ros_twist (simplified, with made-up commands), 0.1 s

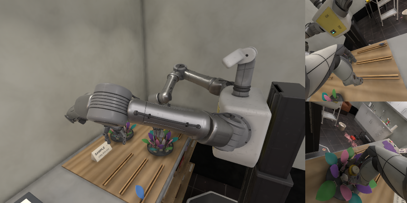R 430 39 90, -1 -1 -100, -50 87 0, 24, tips 14 22 134, 16 76 136, 7 49 68, -11 46 60. L 555 279 181, 0 -1 -100, 91 42 0, 38, tips 12 -13 134, 16 -88 135, 7 -47 80, -11 -44 71. Base. Camera 101 726 641, 44 -81 -38, -88 -47 -3

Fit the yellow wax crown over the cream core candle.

right_twist: {linear: {x: 0.000, y: 0.000, z: 0.000}, angular: {x: 0.00, y: 0.00, z: 0.00}}
right_gripper: {position: 0.024}
right_thumb: {thumb_x: 0.000, thumb_y: 0.000, thumb_z: 0.000}
right_index: {index_x: -0.001, index_y: 0.021, index_z: 0.000}
right_middle: {middle_x: 0.000, middle_y: 0.000, middle_z: 0.000}
right_ring: {ring_x: 0.000, ring_y: 0.000, ring_z: 0.000}
left_twist: {linear: {x: 0.000, y: 0.000, z: 0.000}, angular: {x: 0.00, y: 0.00, z: 0.00}}
left_gripper: {position: 0.038}
left_thumb: {thumb_x: 0.000, thumb_y: 0.000, thumb_z: 0.000}
left_index: {index_x: 0.000, index_y: 0.000, index_z: 0.000}
left_middle: {middle_x: 0.000, middle_y: 0.000, middle_z: 0.000}
left_ring: {ring_x: 0.000, ring_y: 0.000, ring_z: 0.000}
cmd_vel: {linear: {x: 0.000, y: 0.000}, angular: {z: 0.00}}
